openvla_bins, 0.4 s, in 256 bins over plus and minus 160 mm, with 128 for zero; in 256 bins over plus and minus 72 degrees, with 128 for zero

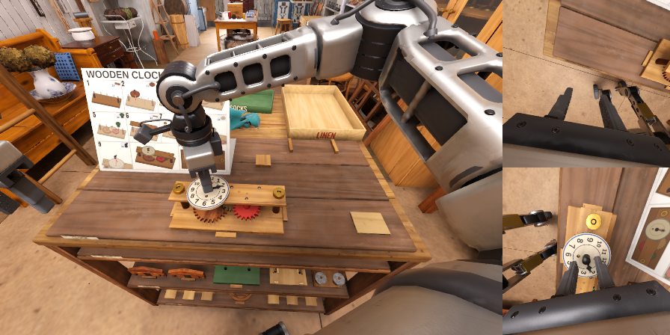R -102 30 432, 0 71 70, -34 -66 67, 31. L -385 65 328, 0 71 70, 100 -2 2, 50. Base. Head -23 45. Camera 466, 0 -71 -71

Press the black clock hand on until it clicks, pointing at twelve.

128 137 138 128 128 128 72 128 128 128 128 128 128 116 128 128 128 128 128
